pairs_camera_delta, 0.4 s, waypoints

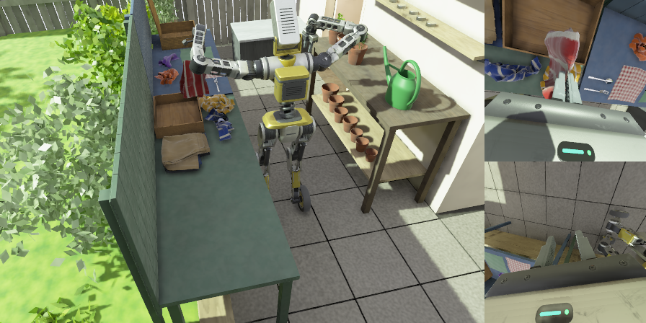R 436 -758 2307, -1 55 83, 51 72 -47, 40. L -287 -608 2124, -23 69 69, -21 -72 66, 4. Base. Camera 2112, -3 -75 -66

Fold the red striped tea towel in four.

R: position x=+0 y=+0 z=+0 | L: position x=+0 y=+0 z=+0 grip=+3 | base forward=+0 left=+0 turn_left=+0.0
